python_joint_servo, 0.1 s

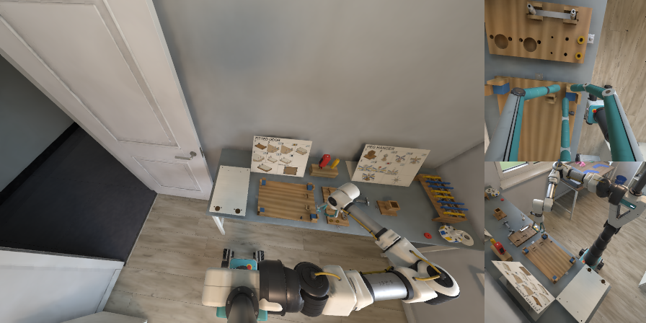R joints 60 89 -77 119 81 -75 -121, 404 -498 955, 0 1 -100, -88 47 0, 26, tips 0 -19 200, 16 10 200, -17 10 200. Torso joints 471. Base. Camera 48 -8 1985, 57 4 -82, 6 -100 -1
arm.servo_j([1.038, 1.552, -1.345, 2.077, 1.405, -1.302, -2.106])
arm.gripper.move(0.026)
arm.move_thumb(0.000, -0.019, 0.200)
arm.move_index(0.016, 0.010, 0.200)
arm.move_middle(-0.017, 0.010, 0.200)
torso.move(0.471)
base.move(0.000, 0.000, 0.000)

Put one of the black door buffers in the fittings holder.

arm.servo_j([1.037, 1.556, -1.346, 2.073, 1.408, -1.295, -2.114])
arm.move_middle(-0.016, 0.010, 0.200)
base.move(-0.006, -0.007, 0.000)
